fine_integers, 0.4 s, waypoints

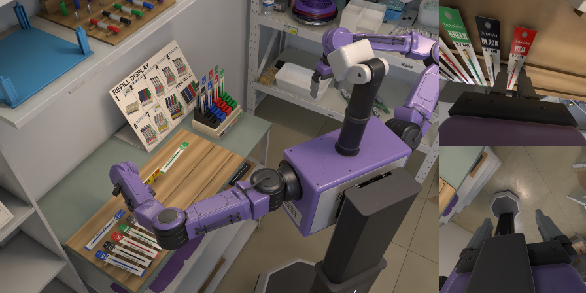R 383 -182 297, 0 0 -100, 0 -100 0, 94. L 321 541 27, -35 -24 -91, 57 -82 0, 24. Base. Camera -520 662 1265, 62 -28 -73, -43 -90 -1
38274,-18211,29673,-31400,-16,-15,9400,32126,54135,2651,28136,8738,-6275,2442,0,0,0

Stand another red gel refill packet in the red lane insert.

38345,-18211,29641,-31400,-17,-16,9400,32166,54137,3326,28173,8751,-6156,1525,-14,0,-4
